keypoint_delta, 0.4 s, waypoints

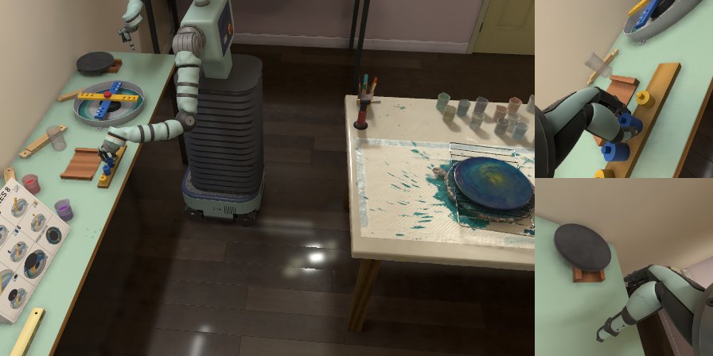R -706 1212 2178, 0 100 -1, -60 0 80, 81, tips 13 -10 103, 18 89 104, 3 90 105. L -654 1334 1439, 0 100 0, 88 0 -47, 20, tips 13 -24 104, 18 -56 105, 3 -56 105. Base. Camera 1376, 0 71 71, 100 0 0

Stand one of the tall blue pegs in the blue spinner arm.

R500500500 L500429500486501508513501494t501484495i499511497m500507498 B500500500
